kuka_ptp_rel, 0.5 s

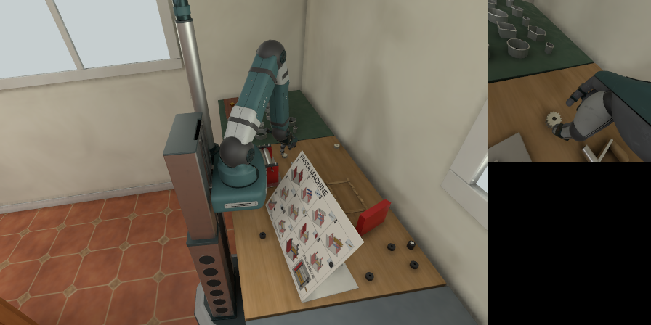R joints -55 40 133 -33 25, 302 391 50, -15 23 -96, 82 57 0, 25, tips 15 19 125, 16 75 126, 6 44 74. Torso joints 732. Base. Camera 89 -711 865, -1 78 -62, 100 -5 -8

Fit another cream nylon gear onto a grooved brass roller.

PTP_REL {A1 -0.88, A2 5.69, A3 -2.45, A4 -3.53, A5 0.91}
GRIP(26.4)
